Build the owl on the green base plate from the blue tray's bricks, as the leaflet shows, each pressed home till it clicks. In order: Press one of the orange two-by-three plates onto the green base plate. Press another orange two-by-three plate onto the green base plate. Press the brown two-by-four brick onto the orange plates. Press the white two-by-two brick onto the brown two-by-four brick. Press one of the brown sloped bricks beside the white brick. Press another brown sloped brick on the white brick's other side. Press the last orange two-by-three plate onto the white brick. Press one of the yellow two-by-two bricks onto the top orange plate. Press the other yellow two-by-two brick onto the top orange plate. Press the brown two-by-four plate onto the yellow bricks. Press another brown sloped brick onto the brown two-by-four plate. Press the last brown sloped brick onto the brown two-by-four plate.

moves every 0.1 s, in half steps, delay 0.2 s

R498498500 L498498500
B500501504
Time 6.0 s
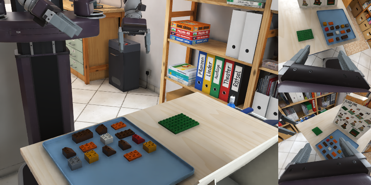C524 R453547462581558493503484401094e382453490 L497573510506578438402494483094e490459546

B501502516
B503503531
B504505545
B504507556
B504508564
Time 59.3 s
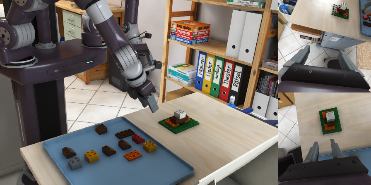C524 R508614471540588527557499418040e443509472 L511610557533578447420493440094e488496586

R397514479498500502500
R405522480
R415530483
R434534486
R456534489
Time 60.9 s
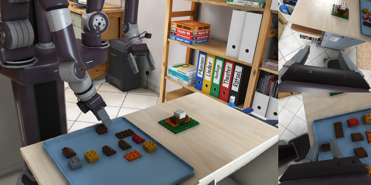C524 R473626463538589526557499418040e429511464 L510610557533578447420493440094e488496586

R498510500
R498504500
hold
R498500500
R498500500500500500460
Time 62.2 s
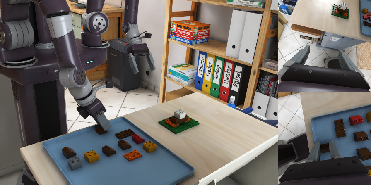C524 R473626463538589525557499418030e430512464 L511610557533578447420493440094e488496586

R568444516502498500500
R589460519
R597474518
R599486520
R601494521500498498500
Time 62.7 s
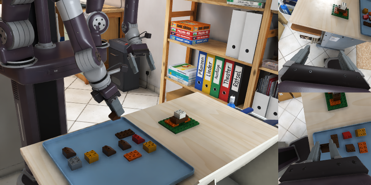C524 R490614466537589526557500418030e437505470 L511610557533578447420493440094e487496586

R601496521
R601498519
R601502519
R597508520
R583512518
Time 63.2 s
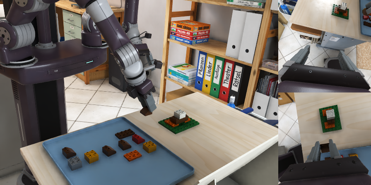C524 R518613472536589526558500419030e452515474 L511610557533578447420493440094e487496586

R568516516
R548518512
R527520509502498498500
R510512503
R502504500500500498500
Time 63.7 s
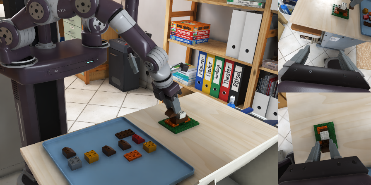C524 R538618477536589527559500419030e462528476 L511610557533578447420493440094e487496586

hold
R496498501
hold
hold
R500500502
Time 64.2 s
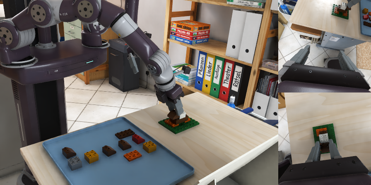C524 R538619477537589527559500419030e462529476 L511610557533578447420493440094e487496586

R502500504
R500500502
R498502500
R496504501
R498504500
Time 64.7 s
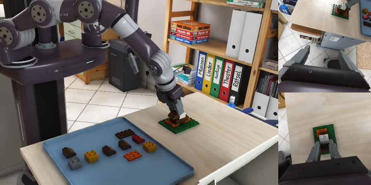C524 R539620477537589527559500419030e462530476 L511610557533578447420493440094e487496586

R498510500
R498516500498502502500
R498522500
R496526501499500504500
R496528501
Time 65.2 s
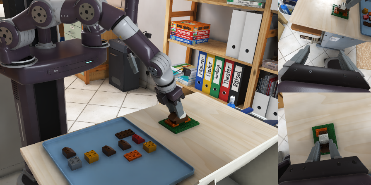C524 R539621478537589526558500419030e463531476 L510610557533578447420493440094e488496586

R496526501
R496516501500500502500
R496508501502500500500
R496506501
hold
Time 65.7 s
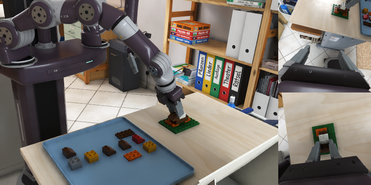C524 R539621478537589526558500419030e463531476 L511610557533578447420493440094e488496586

hold
R498498500500500500500
hold
hold
hold
R498498498500500500515
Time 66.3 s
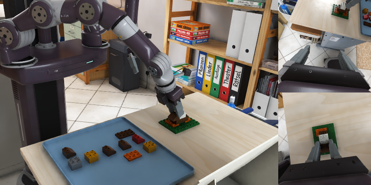C524 R539621478537589526558500419030e463531476 L511610557533578447420493440094e487496586

hold
R498498500
hold
R496498501
R485490492
R471478479
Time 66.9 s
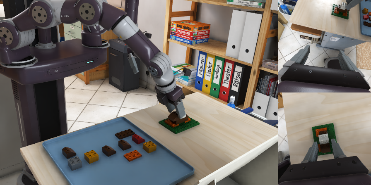C524 R538621477537589526558500419045e463531476 L511610557533578447420493440094e487496586

R451474462
R433478446502502500500
R424486439502502498500
R422492437502502498500
R422496437
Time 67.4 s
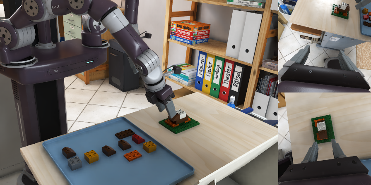C524 R523616464539588526557499418045e454520470 L511610557533578447420493440094e487496586

R421498435502502500500
R421502435502502498500
R422508437502502498500
R426514443
R435520448502500500500
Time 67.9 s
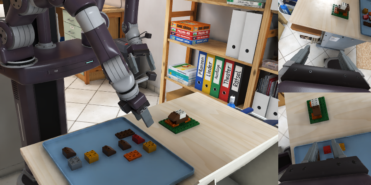C524 R502617447541587527556499417045e443515459 L511610557533578447420493440094e488496586

R449526460
R464530472500502500500
R478520487
R491506495
hold
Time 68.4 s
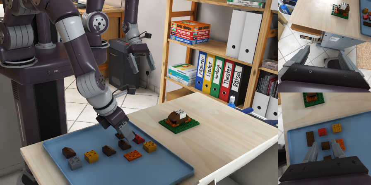C524 R492623439542586528555500417045e437519451 L511610557533578447420493440094e488496586

R498500500
hold
R498506500
R500516502
R500520502
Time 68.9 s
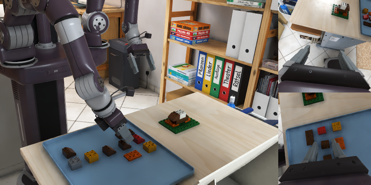C524 R492624439542587528555500417045e438519451 L511610557533578447420493440094e488496586

R498516500
R496510501
R498504500
hold
R498500500
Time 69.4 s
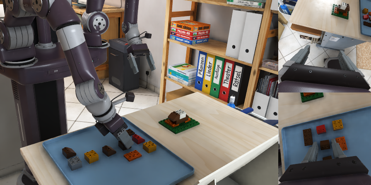C524 R492629439542587528555500417045e439522450 L511610557533578447420493440094e487496586

R498500500498500498460
R498498500498500498460
R498496500500500500490
R498498500500500500490
R498500500500500500490
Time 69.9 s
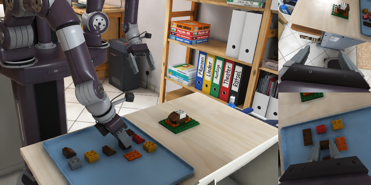C524 R492629439542587527555499417030e439522450 L511610557533578447420493440094e487496586

hold
hold
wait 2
R502470504
R509442509
R529430525
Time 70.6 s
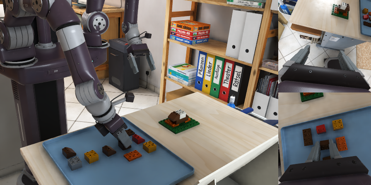C524 R493624439542587527555499416030e438520451 L511610557533578447420493440094e487496586

R550434542502498500500
R568450556502496500500
R577468563
R581482564
R581490564500498498500
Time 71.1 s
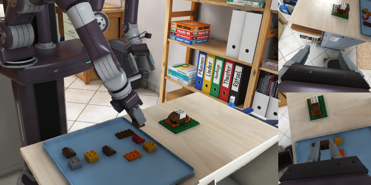C524 R509611453541587528556500417030e443512461 L511610557533578447420493440094e487496586

R583496566
R581498566
R581498566502498498500
R581500566
R581504564
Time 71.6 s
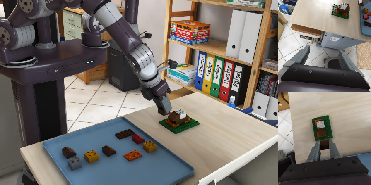C524 R530611470540587529558500418030e455519472 L511610557533578447420493440094e487496586

R577510563500500498500
R565518554
R549526540
R525532519
R502532502
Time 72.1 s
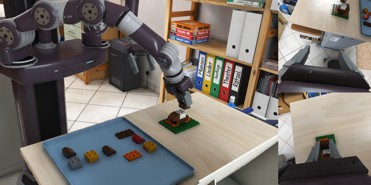C524 R550616486540587528558500419030e465534480 L511610557533578447420493440094e487496586

R494518497
R494506499500498500500
hold
R498498498500500500500
hold
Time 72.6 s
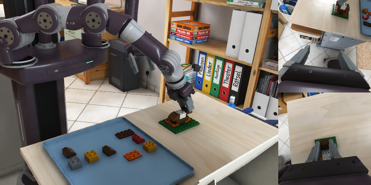C524 R550619486541587529558500419030e466538480 L511610557533578447420493440094e487496586

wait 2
R494500499
R492502497
hold
R498498498
R498500500
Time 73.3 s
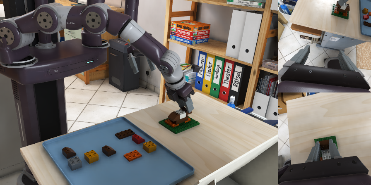C524 R549620485541587529558500419030e466537480 L511610557533578447420493440094e487496586

R498504500
R498510500
R498516500
R498524498
R496526499502500500500
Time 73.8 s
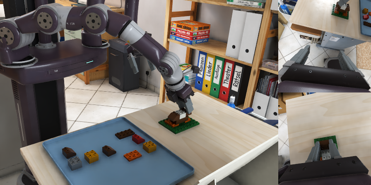C524 R549622485541587529558499419030e466539480 L510610557533578447420493440094e487496586

R496528499
R496526499
R496518501
R496508501
R496506501
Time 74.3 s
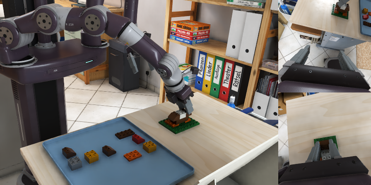C524 R549622485542586530558500419030e466539479 L510610557533578447420493440094e488496586

R496506501498500502500
hold
hold
R498498500500500500500
hold
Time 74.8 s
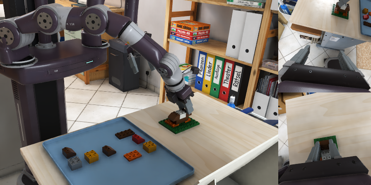C524 R549622485541586529558499419030e466539480 L511610557533578447420493440094e487496586

hold
hold
R498498500500500500514
hold
hold
hold
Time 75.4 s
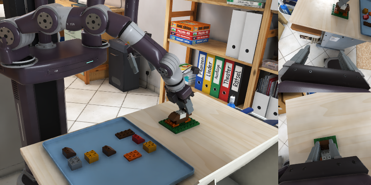C524 R550622485541586529558500419044e466539480 L511610557533578447420493440094e487496586

R496496499
R487484490
R473468479
R454466457
R439474435500500502516
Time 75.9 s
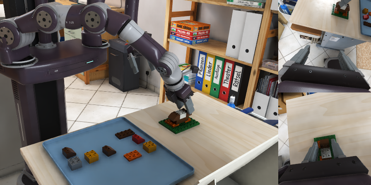C524 R547618483541586529558499419044e465534479 L511610557533578447420493440094e487496586

R432484424
R432490424
R443494435500512500500
R457496449500526500500
R467498460500534502500
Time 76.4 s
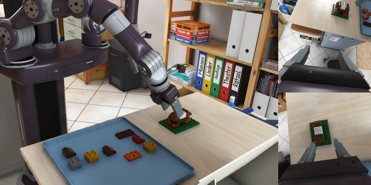C524 R530614463544586526553499415060e456523468 L511610557533578447420493440094e487496586

R469498464500536502500
R472500467500536500500
R474500467500536500500
R476498469498536500500
R476498471498536500500
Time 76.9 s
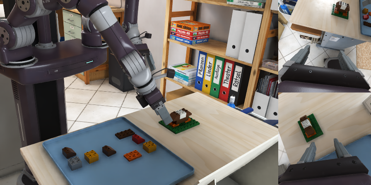C524 R523614453550586511521500402060e450517467 L511610557533578447420493440094e488496586

R476500471500536500500
R476500471500536500500
R474500471498534500500
R474500471498534500500
R476500471500536500500
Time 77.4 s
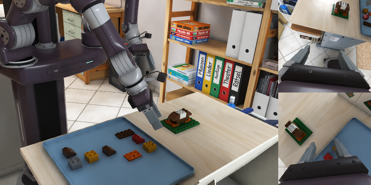C524 R517615446551586495490500400060e447513468 L511610557533578447420493440094e488496586

R474502473500536500500
R474502473498536500500
R474504471498534500500
R474506471498534500500
R472506471498536500500
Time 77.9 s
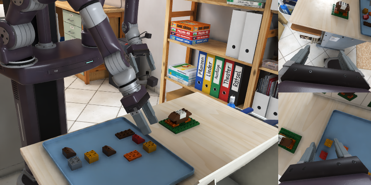C524 R510616436546586476454500411060e445512469 L511610557533578447420493440094e488496586

R472506471498536500500
R472508471498536500500
R472512471498536500500
R470518472500534500500
R472522473500528500500
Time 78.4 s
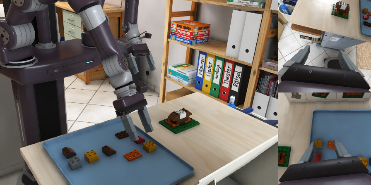C524 R503619428535585461427499432060e447513468 L511610557533578447420493440094e488496586

R477526475498522500500
R484518484498512500500
hold
R498498500
hold
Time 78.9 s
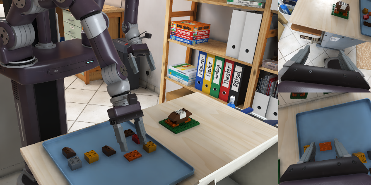C524 R500623424530585457418499442060e448517466 L511610557533578447420493440094e488496586

R498500500
R500512500502500498500
R500526500
R498528500
R498524502
R498514502
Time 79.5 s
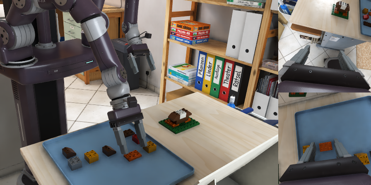C524 R500628424530585457418500442060e449521466 L511610557533578447420493440094e488496586

R498506500
hold
hold
hold
R498498500500500500460
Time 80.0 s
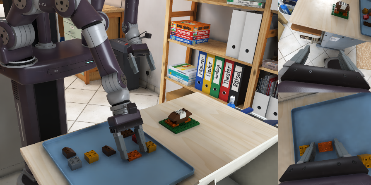C524 R500631424530585457418500442060e449524466 L511610557533578447420493440094e488496586

R498498500500500500460
R498498500500500500460
R498498500500500500490
R498498500500500500490
R498498500500500500490
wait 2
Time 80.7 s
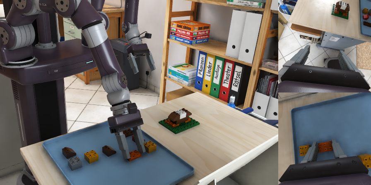C524 R500631424530585457418500442047e449524466 L511610557533578447420493440094e488496586

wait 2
R501472504500494498500
R505448509500488498500
R513444521502478500500
R524452531502468500500
R529464539500464500500
R534472544500464500500
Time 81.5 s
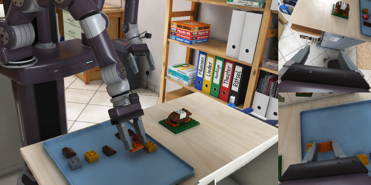C524 R503621427536585462427500432047e446515468 L510610557533578447420493440094e488496586

R534480546500464500500
R532486544502464500500
R532488544502464500500
R532492544500464500500
R534494542500466498500
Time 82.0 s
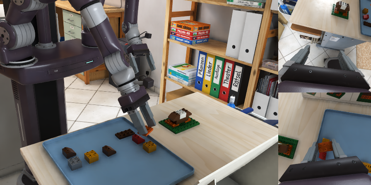C524 R513615441547585477457500410047e447511471 L511610557533578447420493440094e488496586

R532494542502466498500
R530496543502464500500
R530498543500464500500
R532498544500464500500
R532496544502464498500
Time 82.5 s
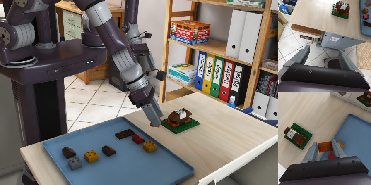C524 R521614452551586492486500401047e450513473 L511610557533578447420493440094e488496586

R530496543502464498500
R530498545500464500500
R532498546500464500500
R532498546502466498500
R532498546502466498500
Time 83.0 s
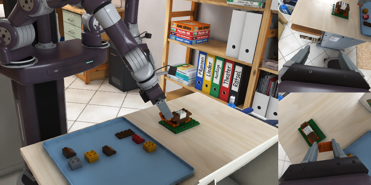C524 R530614464550586510521499402047e455517474 L511610557533578447420493440094e487496586

R532500548502464498500
R535502550502466500500
R533504550500468500500
R527506541500478498500
R520508528502490498500
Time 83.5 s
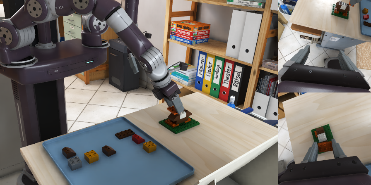C524 R539615478544586526552500414047e461526477 L511610557533578447420493440094e487496586

R510504513502496498500
hold
hold
hold
hold
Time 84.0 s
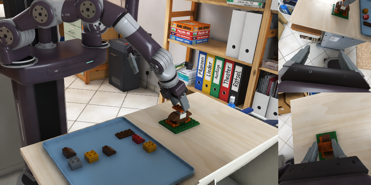C524 R543617483542585530558500419047e463529478 L511610557533578447420493440094e487496586

R496500501
R496502501
R498504500
R498506500
R498510500
R496518501
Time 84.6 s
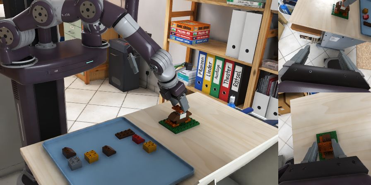C524 R543618483542585530558500419047e463530478 L511610557533578447420493440094e487496586

R496526501500500502500
R496530501
hold
hold
R496518501
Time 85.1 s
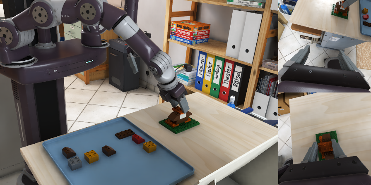C524 R543619483543585530558499419047e463531478 L510610557533578447420494440094e488496586

R496508501
R496506501
hold
hold
R498498498500500500500
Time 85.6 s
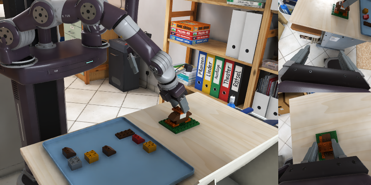C524 R543619483543585530558499419047e463531478 L511610557533578447420493440094e487496586

hold
R498498500
hold
R496498501500500500514
hold
